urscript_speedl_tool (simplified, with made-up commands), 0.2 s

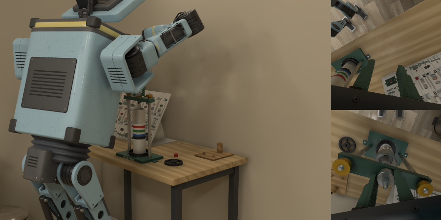R -122 265 2060, 0 100 0, -96 0 29, 31. L -318 261 2211, 0 100 0, -4 0 100, 42. Base. Camera 570, 0 16 99, 100 0 0

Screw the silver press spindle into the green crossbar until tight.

right: speedl(in_tool([0.003, 0.002, 0.001, -0.01, 0.00, 1.84]), a=5)
right: rq_move(206)
left: speedl(in_tool([0.000, 0.000, 0.000, 0.00, 0.00, 0.00]), a=5)
left: rq_move(157)
set_base([0.000, 0.000, 0.00])
